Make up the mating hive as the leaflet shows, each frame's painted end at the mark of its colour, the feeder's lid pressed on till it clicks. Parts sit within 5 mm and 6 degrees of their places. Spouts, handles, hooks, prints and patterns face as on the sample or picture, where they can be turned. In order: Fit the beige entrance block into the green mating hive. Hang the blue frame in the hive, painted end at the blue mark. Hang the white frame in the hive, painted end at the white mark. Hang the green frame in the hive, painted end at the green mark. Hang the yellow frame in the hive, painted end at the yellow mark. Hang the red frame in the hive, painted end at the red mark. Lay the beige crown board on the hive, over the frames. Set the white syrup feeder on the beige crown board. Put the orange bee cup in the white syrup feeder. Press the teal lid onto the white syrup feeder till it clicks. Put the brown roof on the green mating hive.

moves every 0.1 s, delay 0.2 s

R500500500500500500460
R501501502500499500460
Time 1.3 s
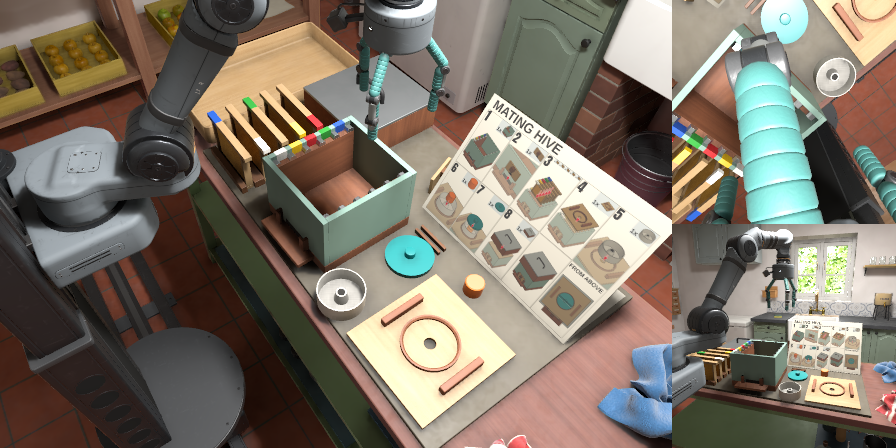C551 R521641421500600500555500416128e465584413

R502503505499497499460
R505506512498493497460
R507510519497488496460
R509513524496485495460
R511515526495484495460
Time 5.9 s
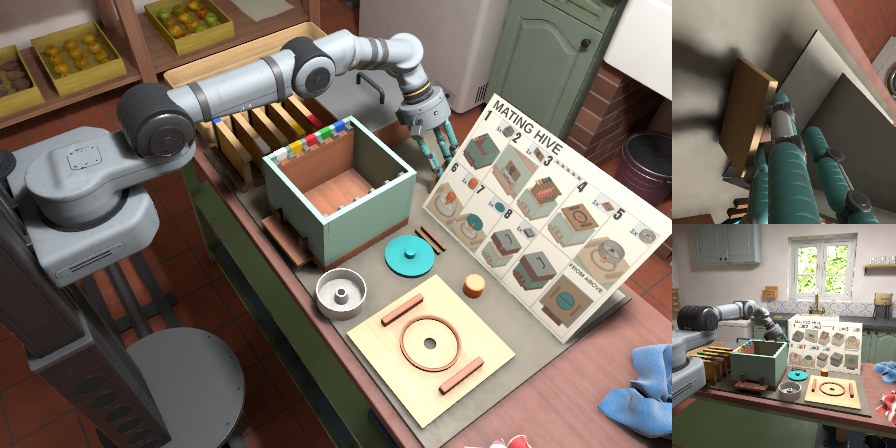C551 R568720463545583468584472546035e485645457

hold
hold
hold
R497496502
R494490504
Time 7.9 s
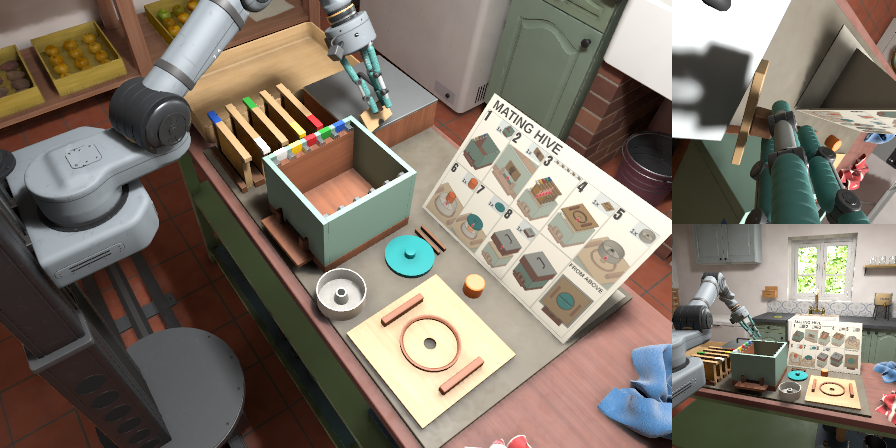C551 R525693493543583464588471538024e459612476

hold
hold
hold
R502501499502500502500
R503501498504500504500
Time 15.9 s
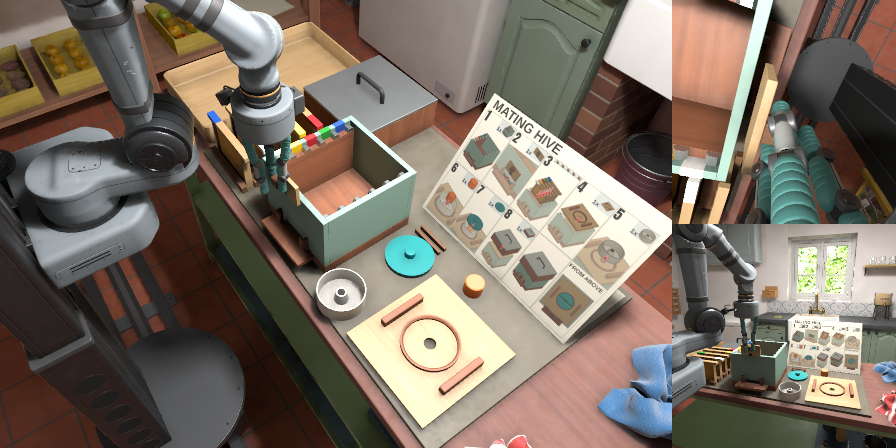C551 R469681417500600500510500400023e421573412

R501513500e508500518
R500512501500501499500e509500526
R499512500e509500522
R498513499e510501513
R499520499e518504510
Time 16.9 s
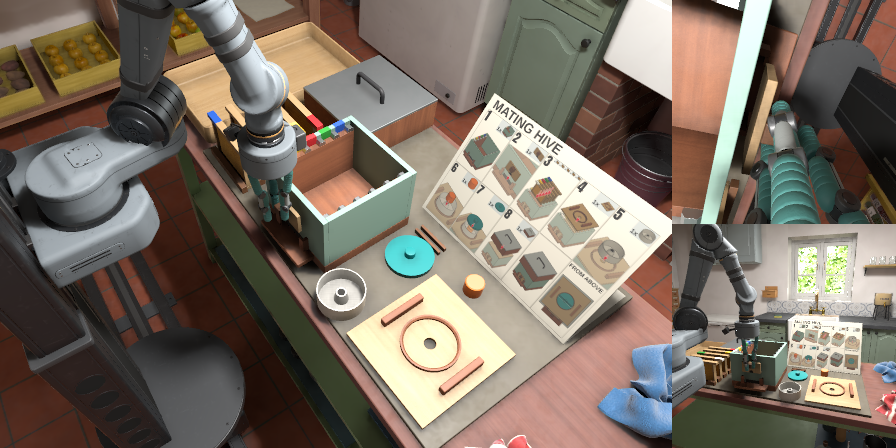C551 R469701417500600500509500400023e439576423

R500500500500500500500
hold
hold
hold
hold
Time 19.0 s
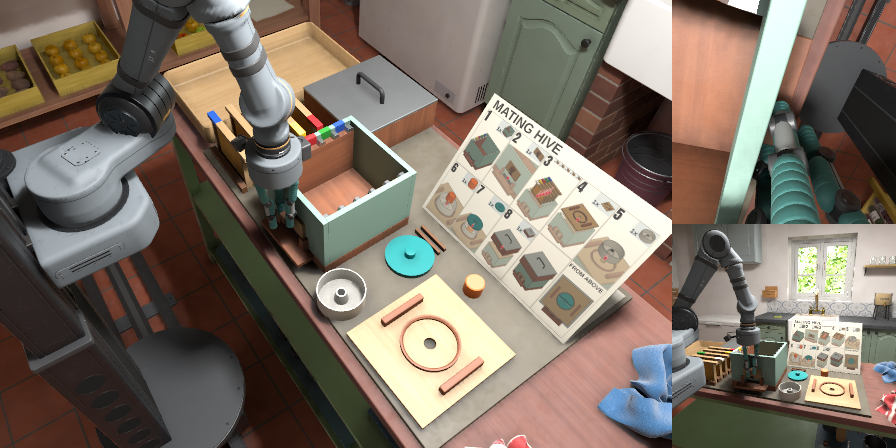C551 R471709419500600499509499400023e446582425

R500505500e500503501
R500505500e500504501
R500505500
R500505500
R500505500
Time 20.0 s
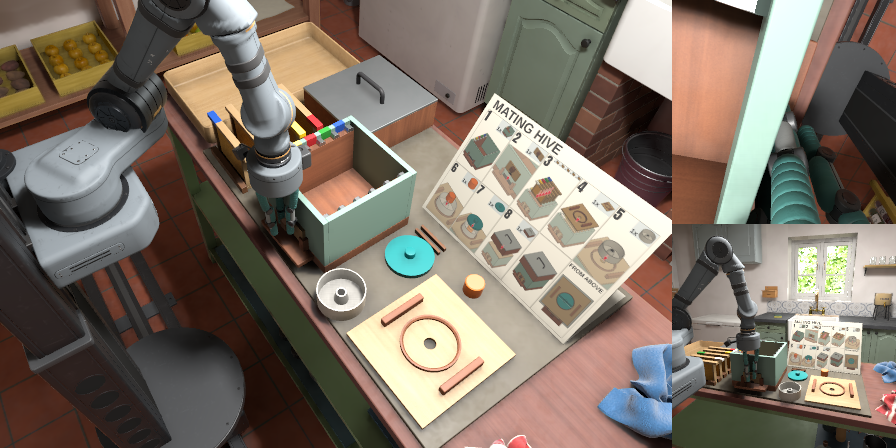C551 R471714419500600499509499400023e448586425

hold
hold
R500500500500500500510
R500500500500500500507
hold
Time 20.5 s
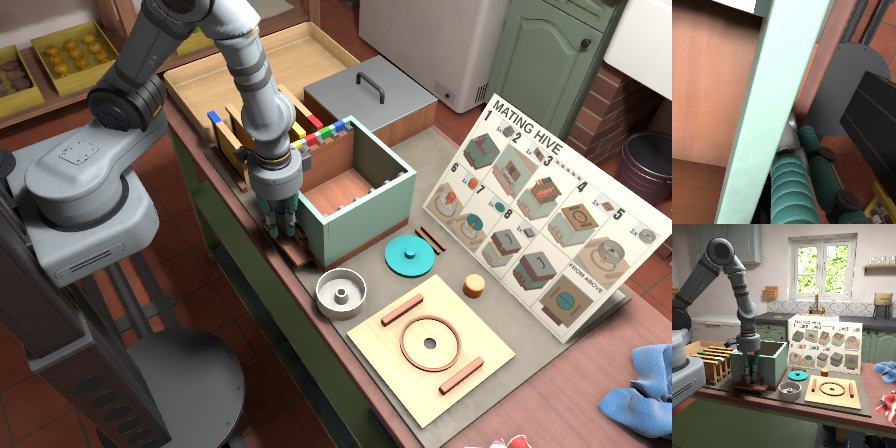C551 R471715419500600499509499400023e449587425

hold
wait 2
R500493500
R500484500
R500471500
R500459500
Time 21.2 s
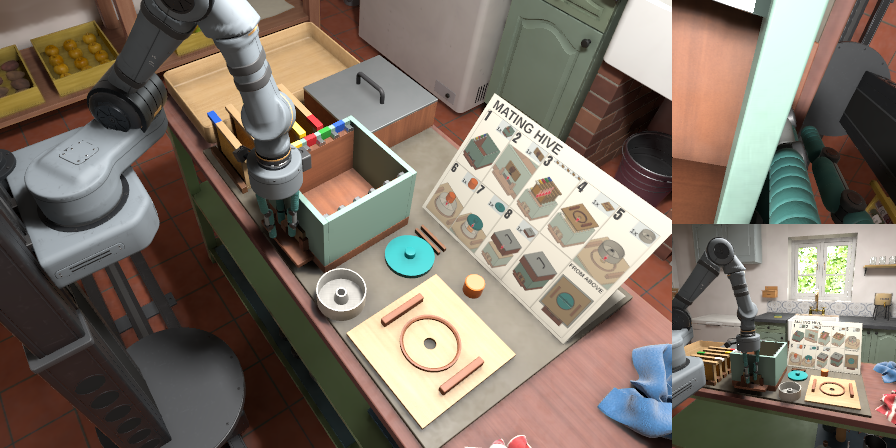C551 R471714419500600499509499400030e449587425

R500451500
R499447502500501501500
R494451511500507501500
R488459522500515501500
R481471534500525500500
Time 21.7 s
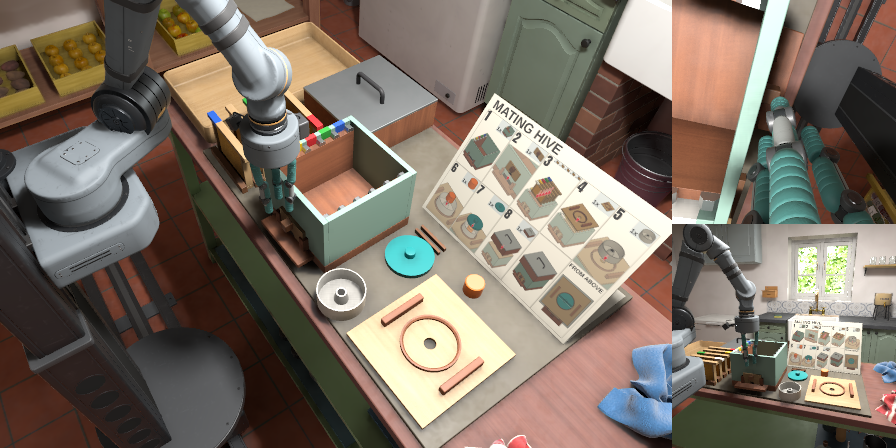C551 R471692419500600499508499400030e431576429

R476482543500532500513
R472493548500536500500
R472500549500537500500
R472507548500537501500
R472510547501535501500
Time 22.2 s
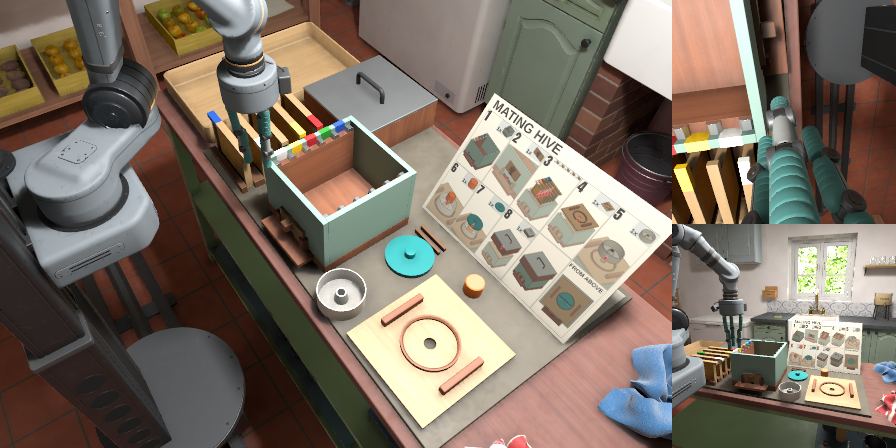C551 R461678438501600499462499407034e410573438

R475512543501529500500
R479512536501521499500
R485509525501511500500
R491506515501504500500
R497503507
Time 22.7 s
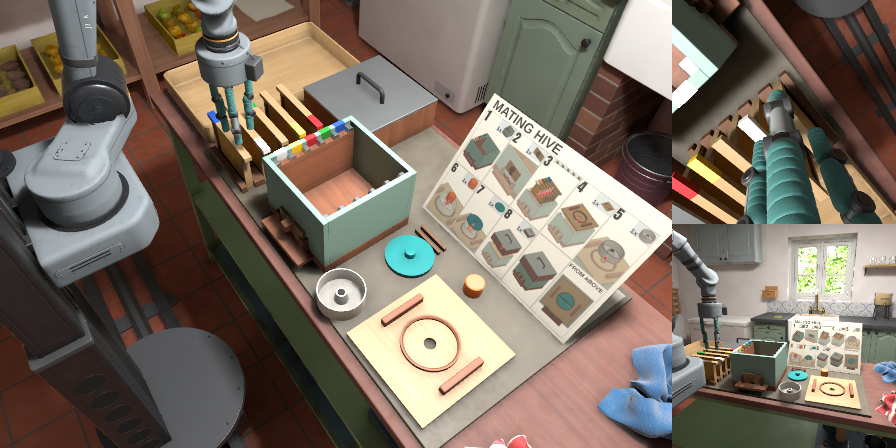C551 R447684461500600499419499442043e403574445

hold
hold
hold
hold
R496501506
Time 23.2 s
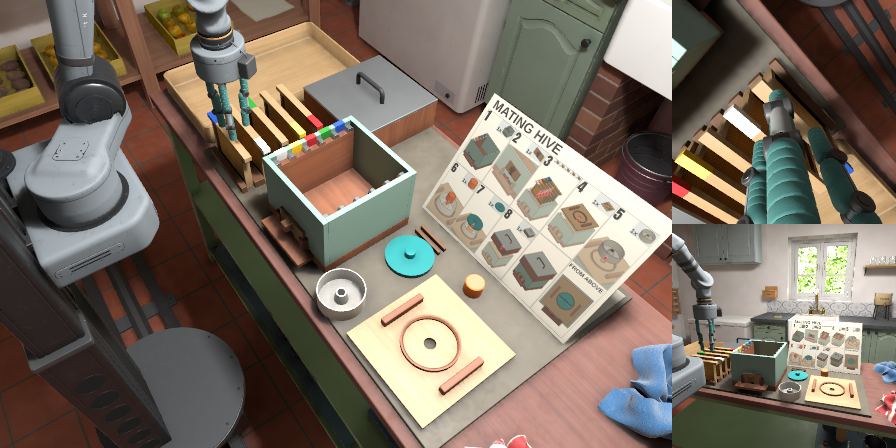C551 R445685465500600500417500444043e403574447

R491504514
R484510525
R480517531
R483525526500501500500
R489530517
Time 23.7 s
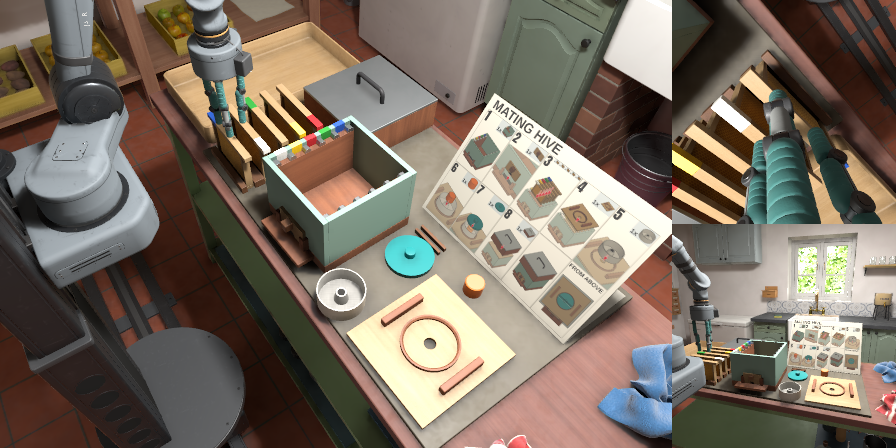C551 R441687471500600500417500444043e402575449

R495528507
R499523502
R500517499
R500512499501500500460
R500508500501500500460
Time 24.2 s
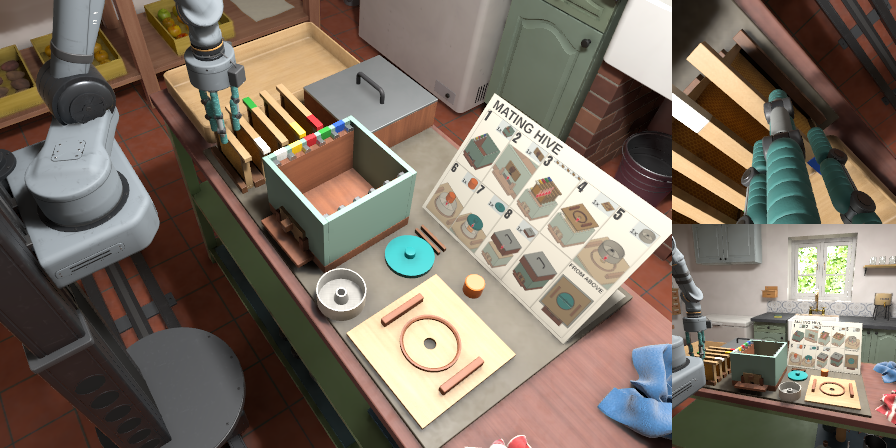C551 R436701479500600499416499445043e408580459

R500505500500500500460
R500502500500500500462
hold
hold
hold
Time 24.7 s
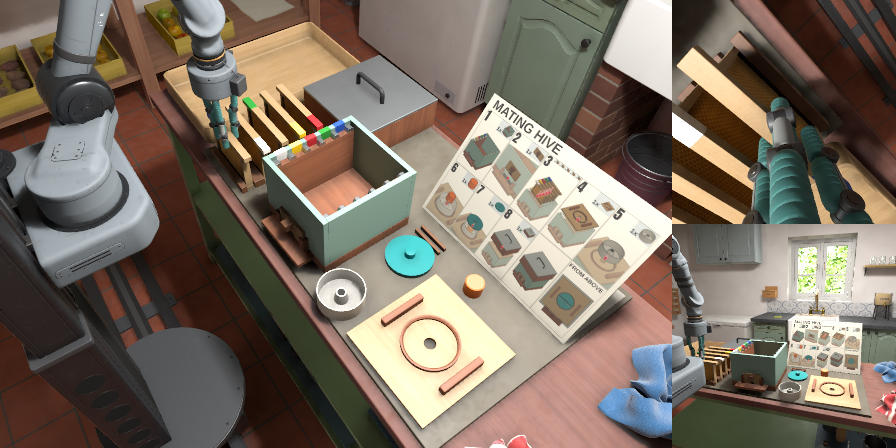C551 R436705479500600500416500445029e411582461

hold
R500495500
R500488500
R500478500
R500468500
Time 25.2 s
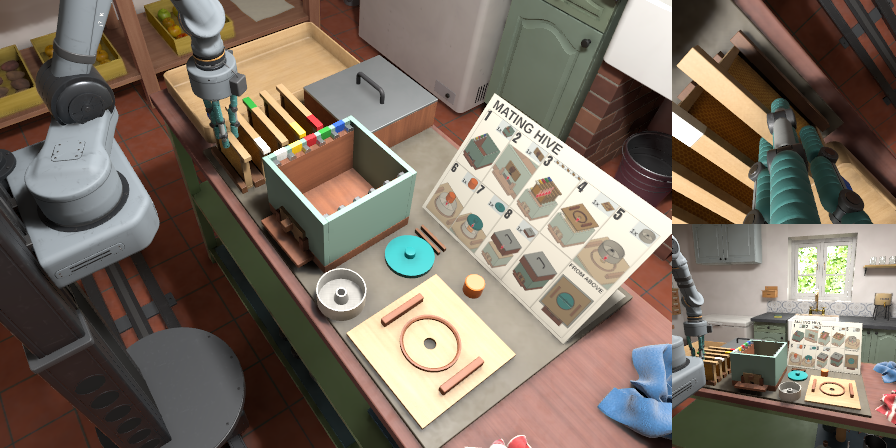C551 R436705479500600500416500445027e410581460

R501458500
R503452499500499500500
R507449498
R512450496499499500500e486496486
R520453494499499501500
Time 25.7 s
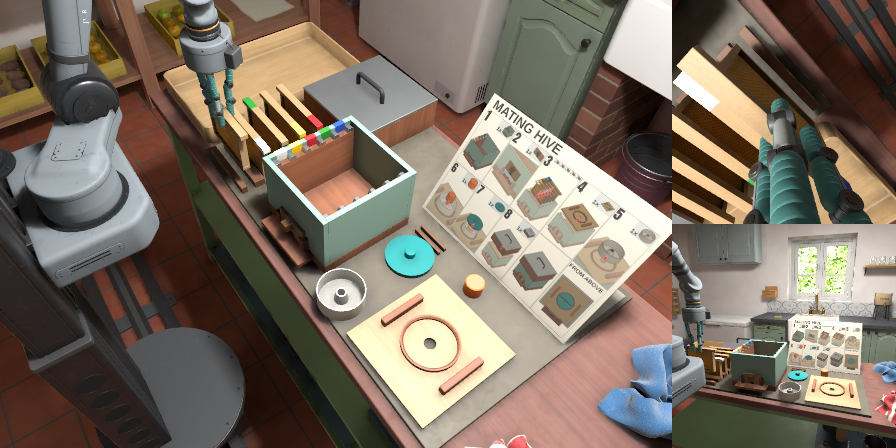C551 R437686479500600500417500445027e400575451

R526456491
R534462489500499500500
R540468486500498500500
R544474485
R547480484
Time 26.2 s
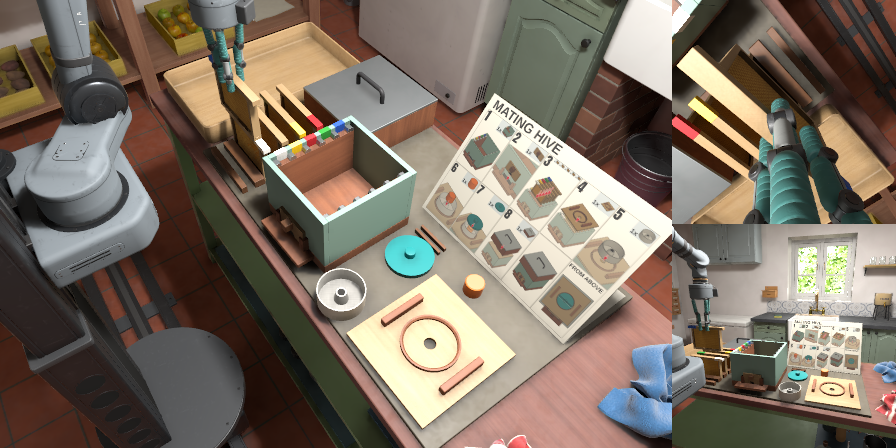C551 R448662475500600500418500443027e399574445

R549486484
R550490483
R550494482
R550497483
R550501483
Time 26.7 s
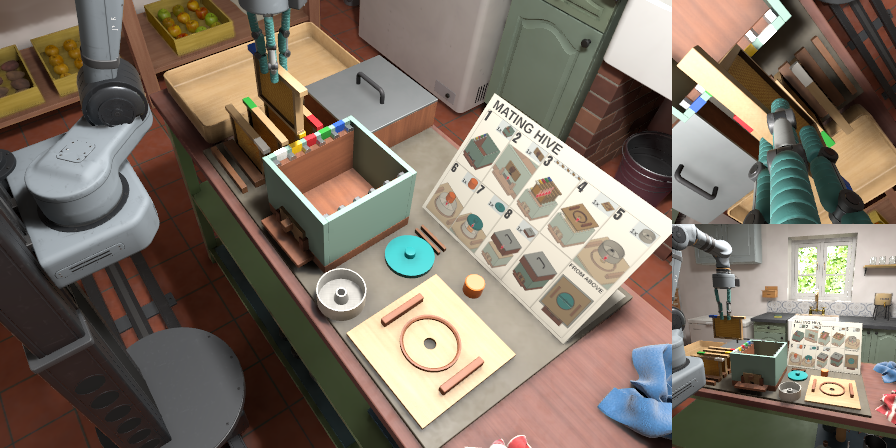C551 R472651466499600499418499442027e418575445

R550505482
R549508483
R548510483
R544512485
R536513488
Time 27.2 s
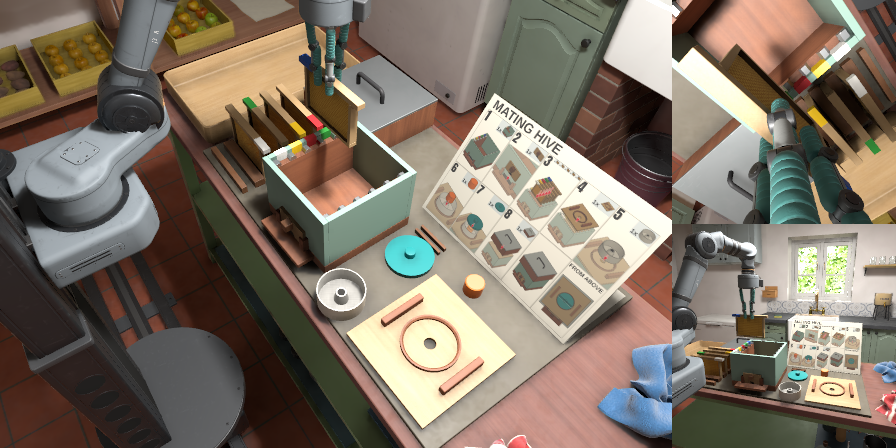C551 R498653457499600499418499442027e442581443

R524511492
R513508496
R505504499
R501501500
hold
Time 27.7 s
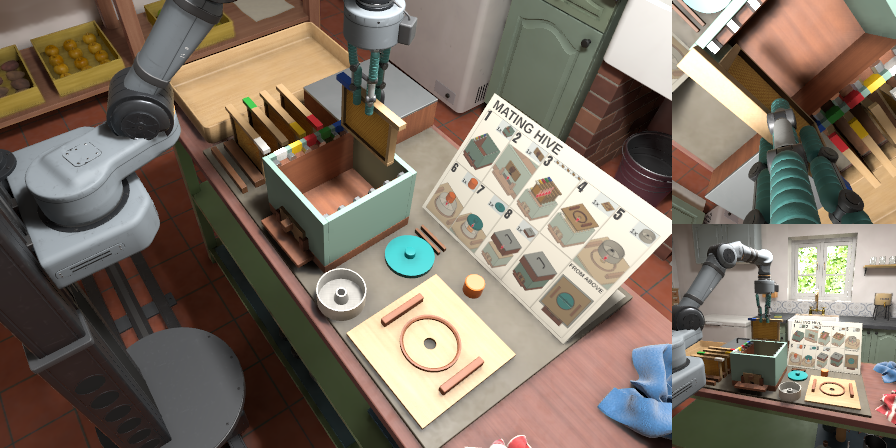C551 R515659450499600500418499442027e458588440

hold
R500509500
R500519500
R499532500
R499542500
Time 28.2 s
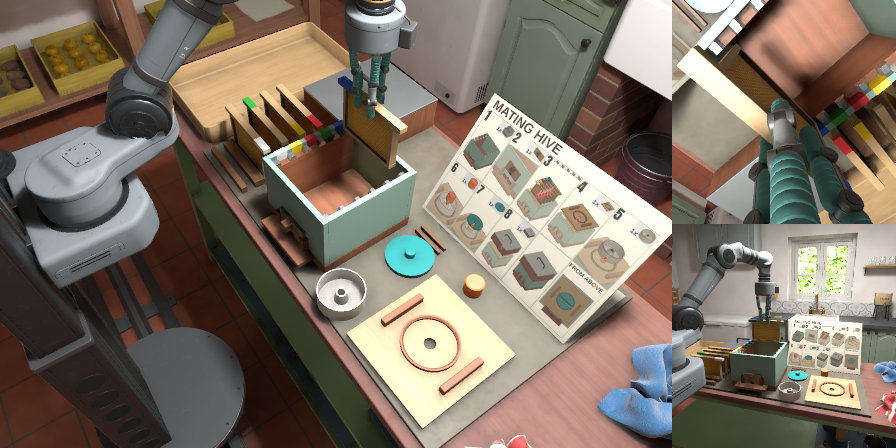C551 R515662450500600500418500442027e458588440

R500543500
R500539500500500499500e502512506
R500531500
R499525500
R499520500
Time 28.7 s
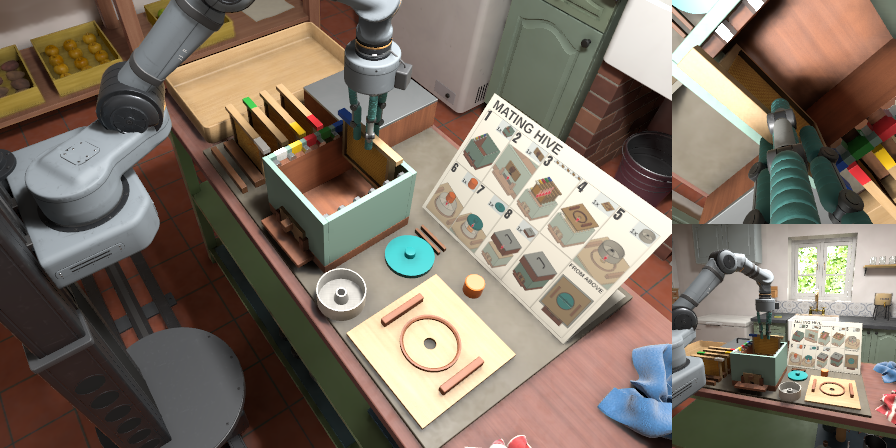C551 R515682450500600500418500442027e459593442

R500517500
R500512500
R500510499
R500508500
R500505500
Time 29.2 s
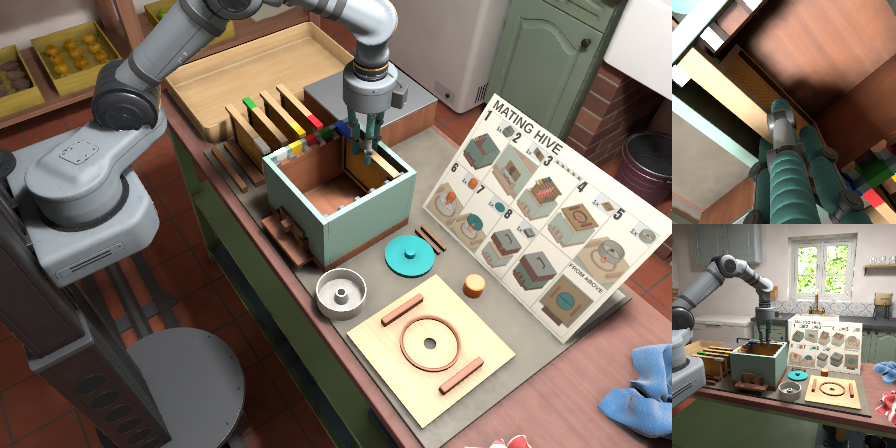C551 R515692450500600500418500442027e460597443

hold
R500501500
hold
R500500500
R500500500500500500510
R500500500500500500506
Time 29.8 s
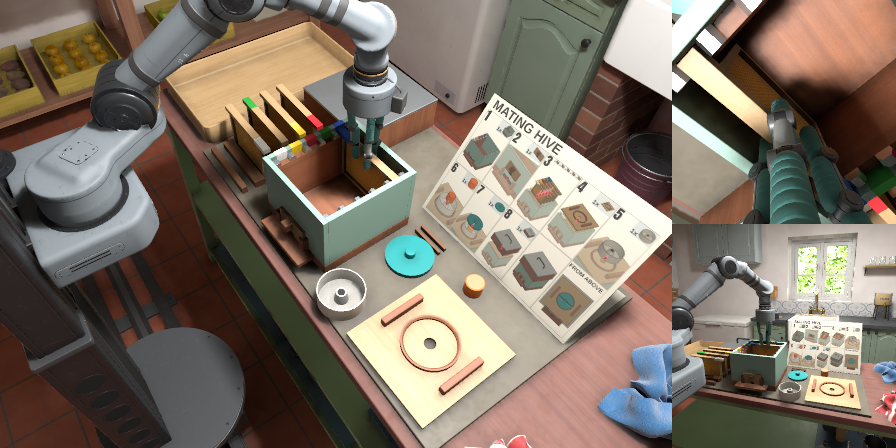C551 R515694450500600500418500442027e461598444

hold
hold
hold
hold
R500494500
R499486500
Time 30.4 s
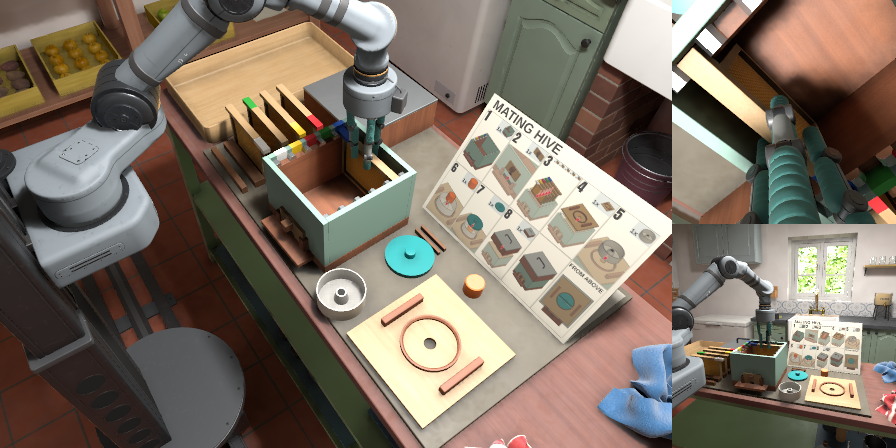C551 R515694450500600500418500442034e461598443

R497475501
R493467502
R481466506
R469471511
R458481515
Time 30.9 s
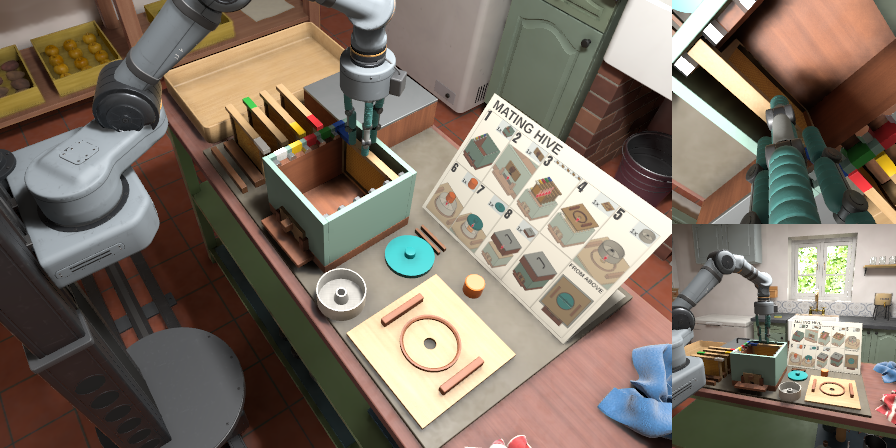C551 R513682451501600500418501442033e458593443

R453490516500501501500
R451498517
R451504517499501501510
R451508516
R452510517500501501500
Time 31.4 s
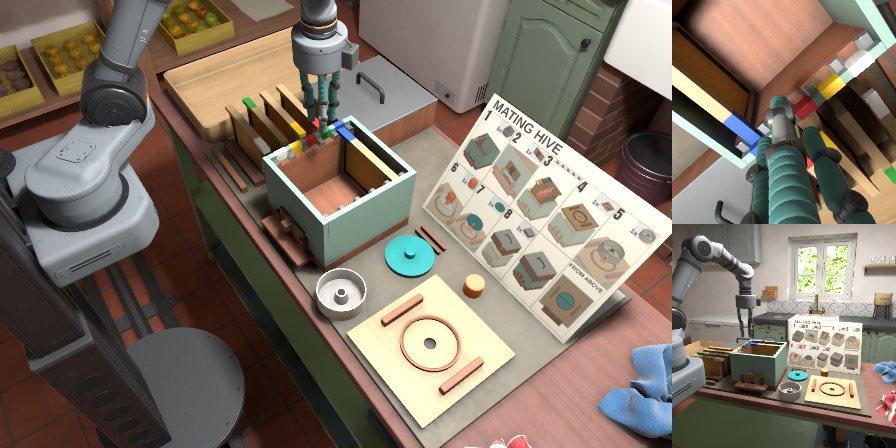C551 R490676459501600500418501443034e437583446

R452512516
R453513516500501500500
R458512514
R464510512
R475508509
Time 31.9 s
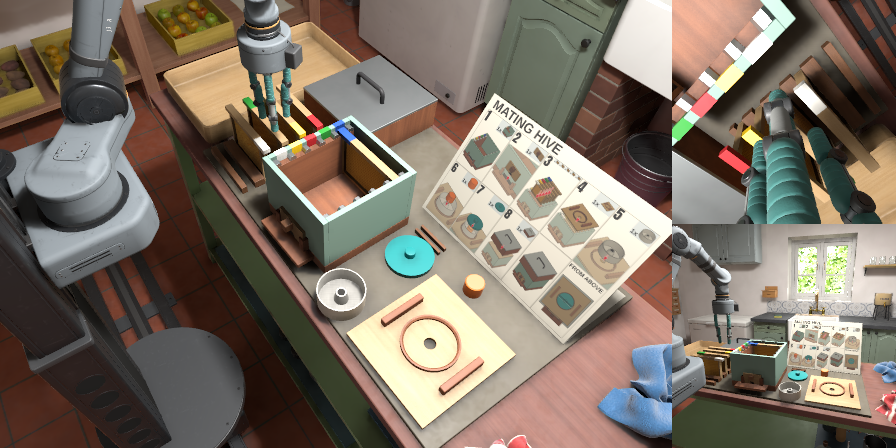C551 R465682468501600500417501444043e418579450

R485505505
R493503502
R498501500500500501500
hold
hold
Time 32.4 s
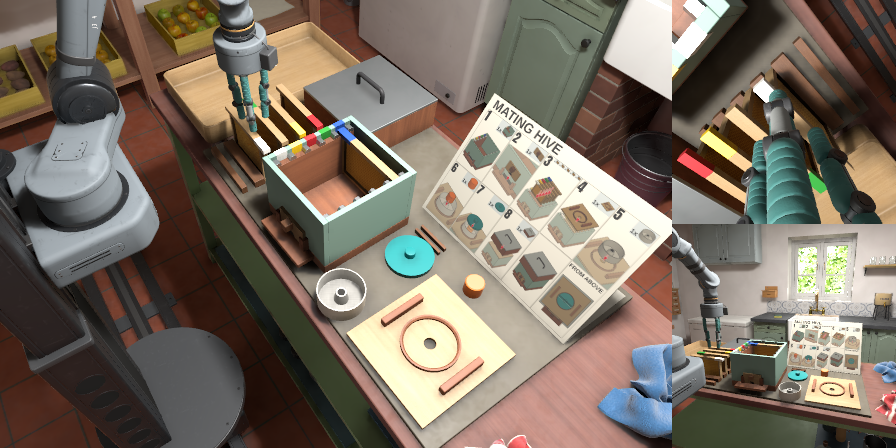C551 R455685472501600500417501444043e410578451

R496501507
R491504515
R484510526
R480517531500501500500
R483525526
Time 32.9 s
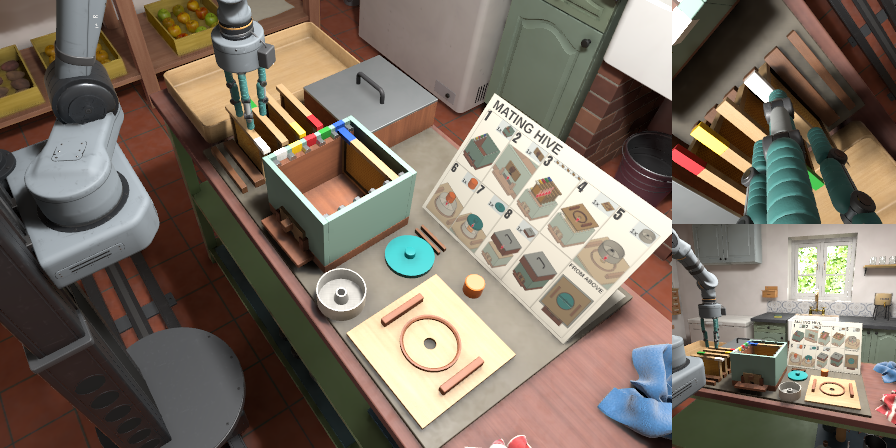C551 R452686476500600500417500445043e410578453

R489530516e504514517
R495528507
R499523502
R500517499
R500513500500500500460
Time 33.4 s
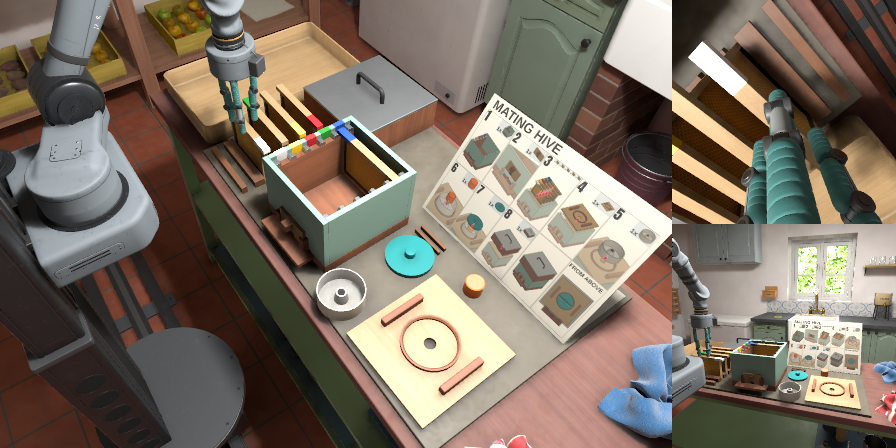C551 R446700486500600500416500445043e411584462

R500508500500500500460
R500504500500500499460
R501501500500500499463
R500500500
hold
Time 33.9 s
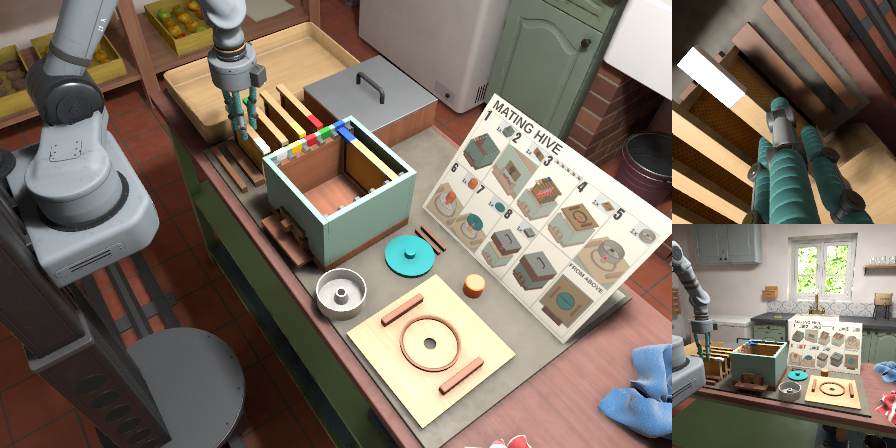C551 R446705486501600500416500445029e414587464

hold
hold
hold
R500495500
R500488500
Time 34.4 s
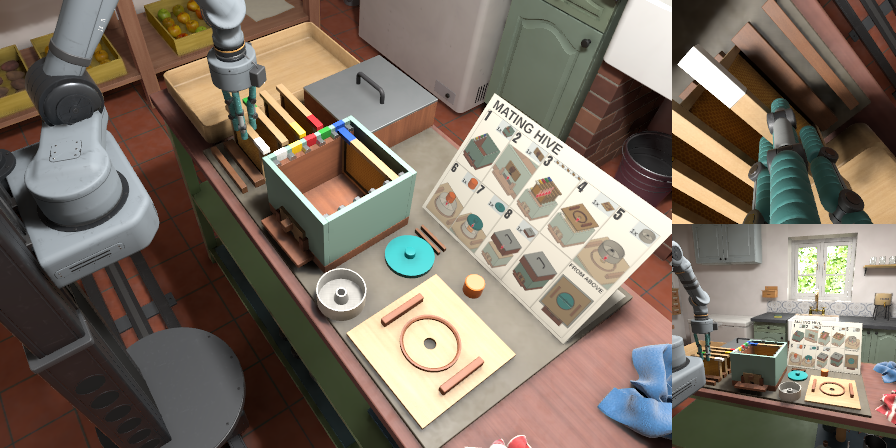C551 R446705486501600500416500445028e414587464

R500477500
R501467499
R503457495
R507451491500499501500
R510450487500493501500
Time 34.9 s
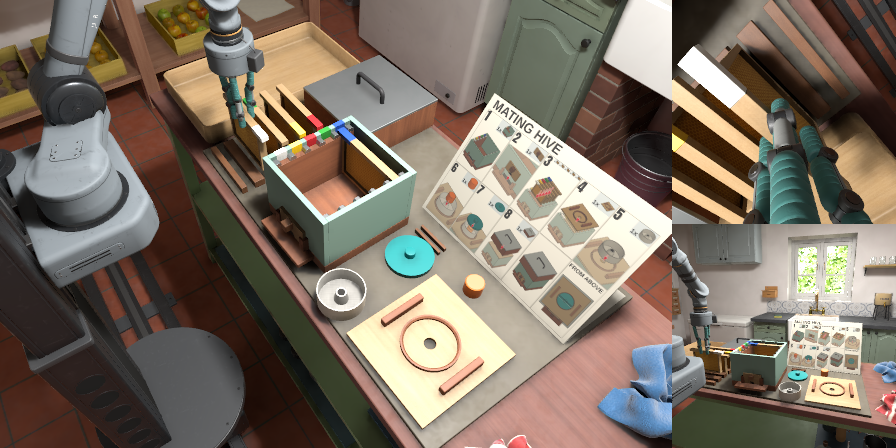C551 R446693486501600500416501445027e409583461

R513454484500485501500
R514461482500473501500
R514469482499463500500
R514475482499458500500
R513478483500457501500
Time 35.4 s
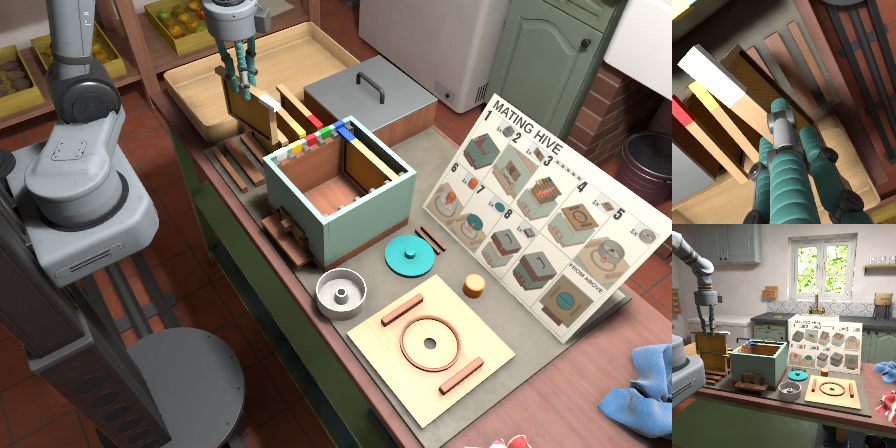C551 R452669478501600501436501423027e404576451

R514481482500457501500
R515483481500457500500
R516484480500456500500
R515486479500457500500
R516488478500457500500e509500494
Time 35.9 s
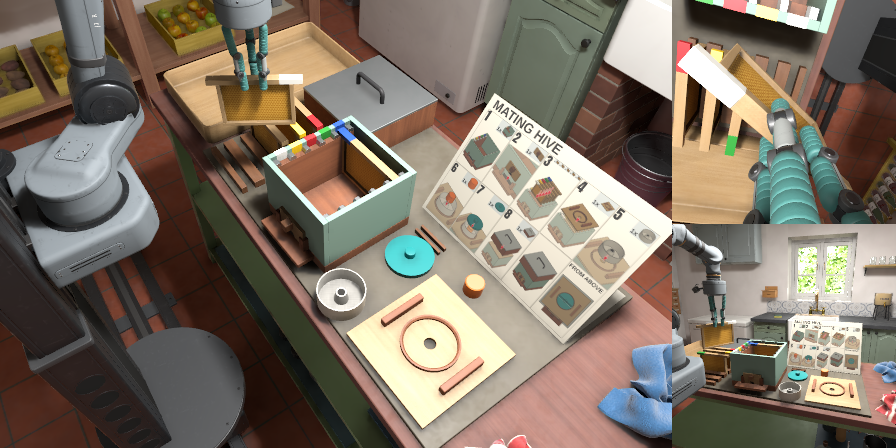C551 R459658468501600501510501401027e406574445

R517490477500456500500
R517492478499457500500
R518494477499457500500
R518496476500456500500
R517497476500456500500
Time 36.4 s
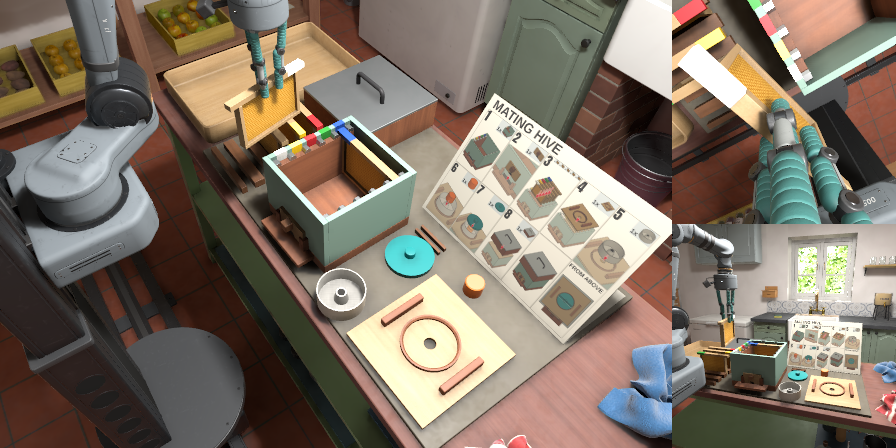C551 R468653456500600500578500438027e411573440

R517499476500457500500
R517501477500458500500
R519504476500457500500
R520506474500458500500
R520510473500466500500
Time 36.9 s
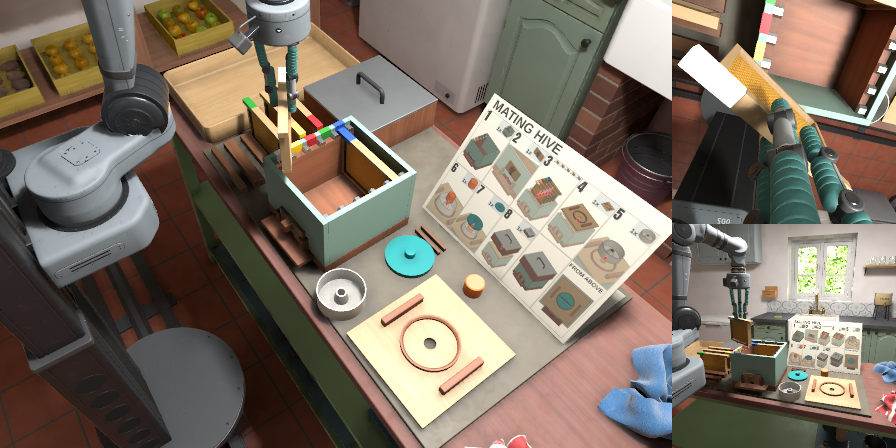C551 R477652443500600500599500513027e419573434

R519512474500475499500
R513512481500486499500
R507509489500495500500
R503505496
hold
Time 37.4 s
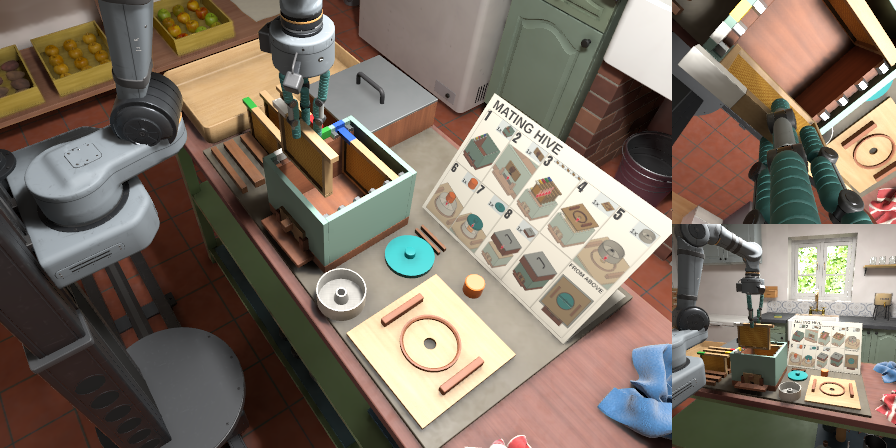C551 R486658431499600501582500557027e428574428

hold
R499499500500499500500
hold
hold
R500509500
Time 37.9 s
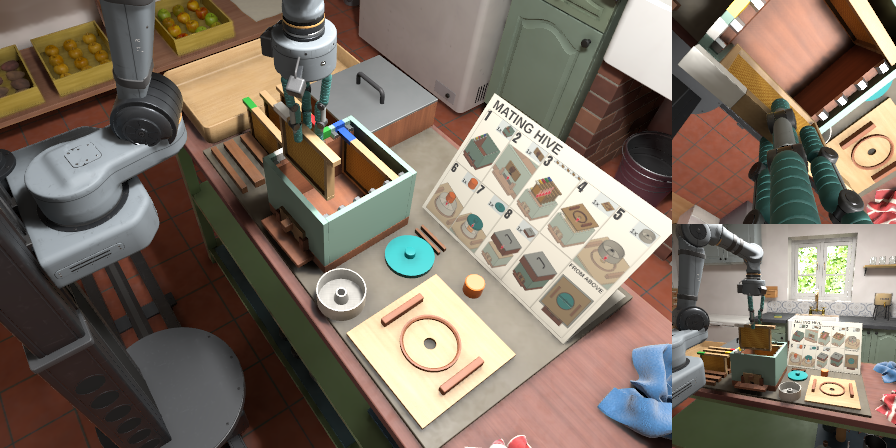C551 R486659430499600500582500558027e429574428

R500519500
R499533501
R499542500499500499500e510504507
R499543500e513505507
R499538501500500499500e515506504
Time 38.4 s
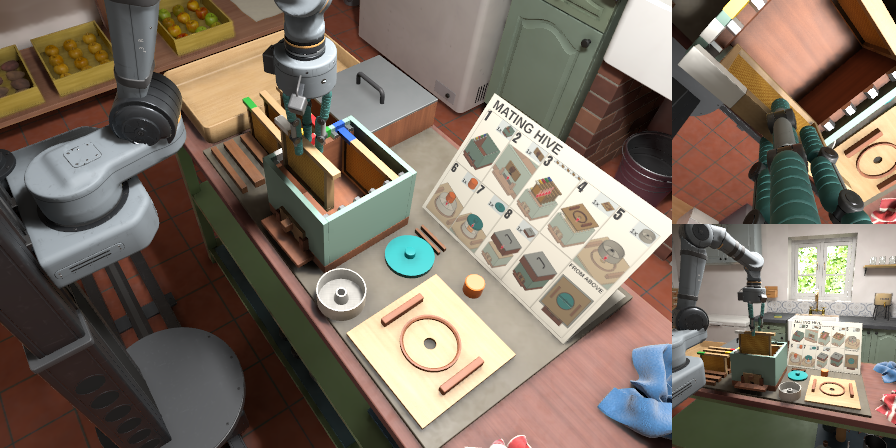C551 R486669430499600500582501558027e431574428

R500531500
R500526500
R500520500
R500516500
R500512500
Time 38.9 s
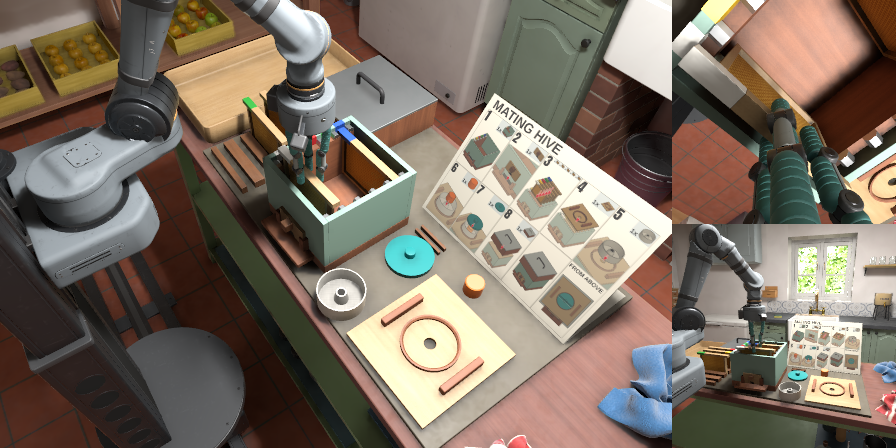C551 R486688430500600500581500558027e439577430

R499510500
R499508500
R500505500
R500502500
hold
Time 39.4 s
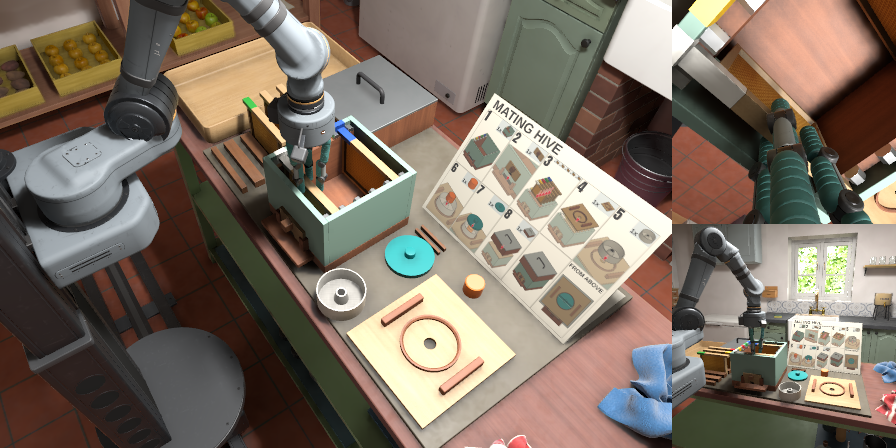C551 R486694430500600500581500558027e443579430

hold
R500501500500500500510
R500501500500500500506
hold
R500500500
hold
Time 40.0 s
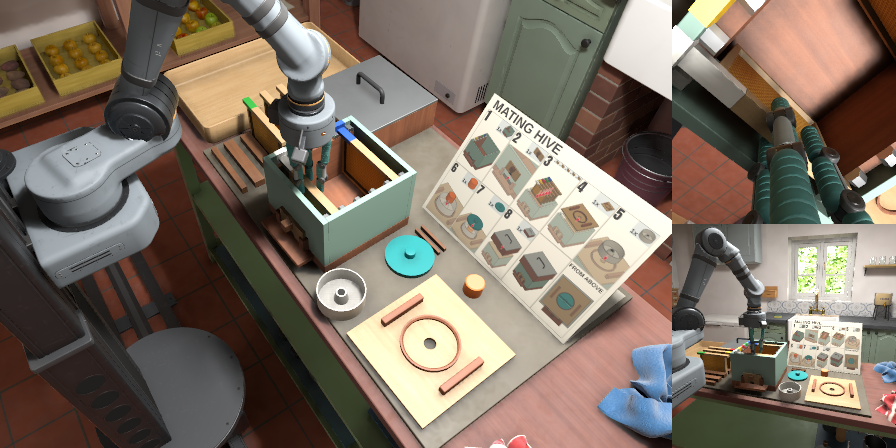C551 R486694430500600500581500558032e444579430

hold
R500493500
R500485500
R499474503
R497466508
R492466521
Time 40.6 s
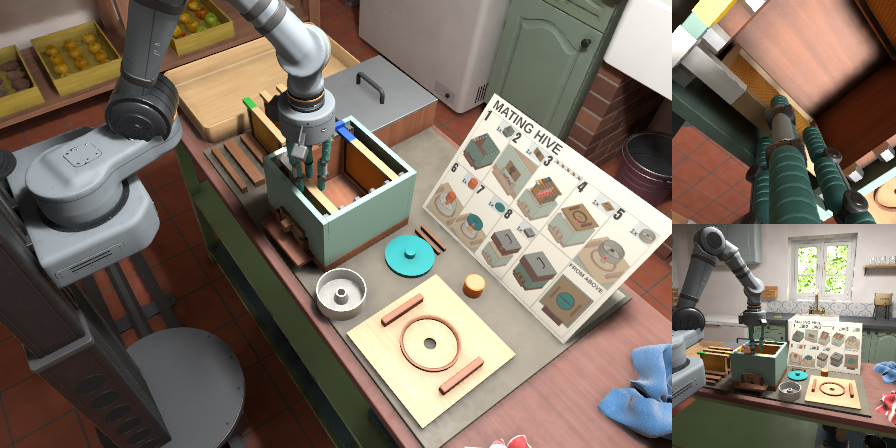C551 R486691430500600500581500558034e442578430

R486472534499501500500
R481483545
R479494550500501501510
R479503552
R479508551500501500500
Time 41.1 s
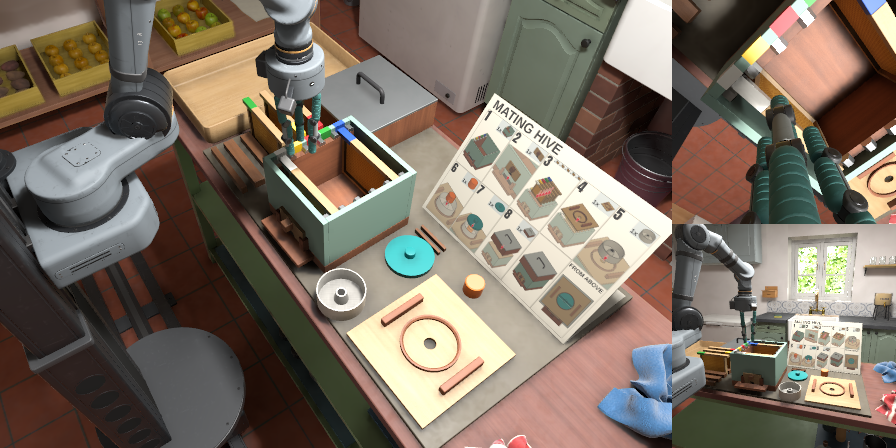C551 R481676443501600499582500557034e429575435

R479512550
R479514549501501500500
R482515544e496507526
R485514537
R489511526
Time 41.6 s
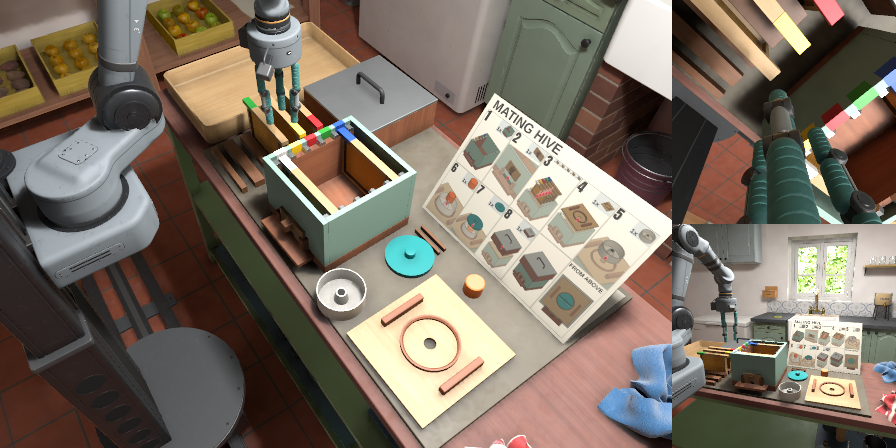C551 R470680471500600499583501556044e425577447

R493507516
hold
R500500501
R500500500
R500500500
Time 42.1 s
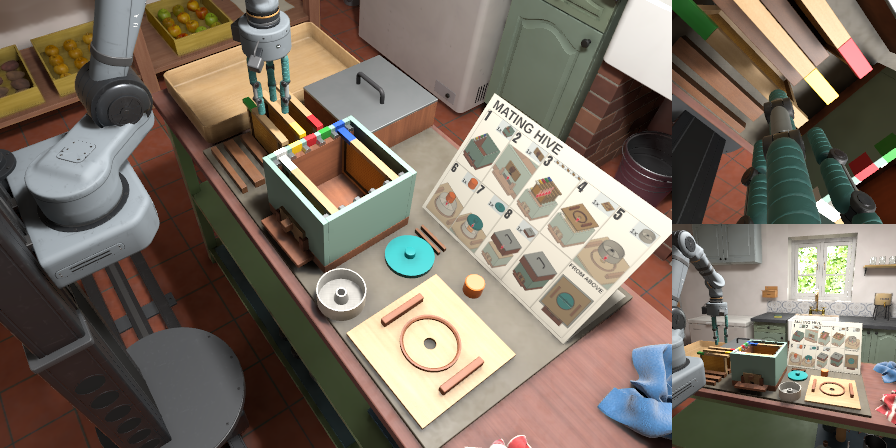C551 R465685483500600499583500556044e424579455

R500500501
R497501506
R492505513
R487513521
R484521526500501500500
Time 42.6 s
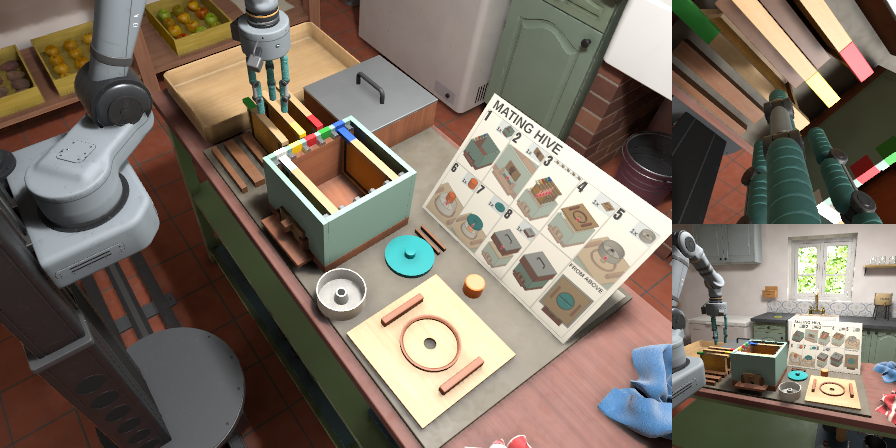C551 R464686485500600500583500555044e424579456

R488527520
R494529510
R498526503
R499520500
R500515499
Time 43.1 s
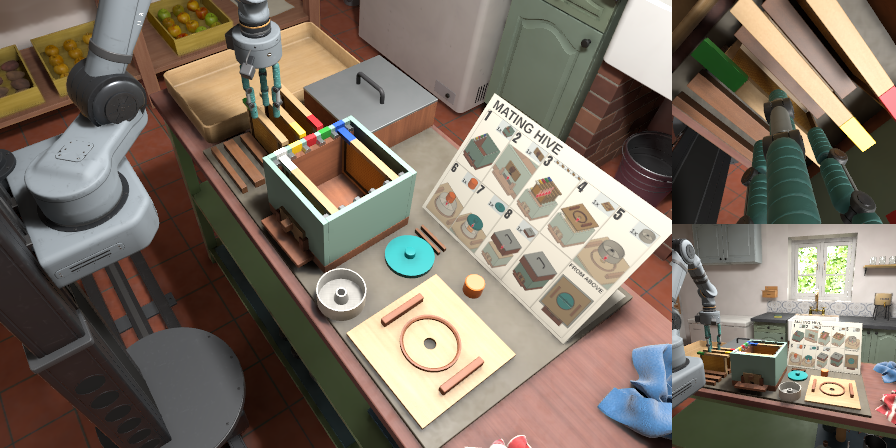C551 R459698494500600499584501555044e426584465

R500511500500500500460
R500507500500500500460
R500504500500500499460
R500502499500500500461
hold
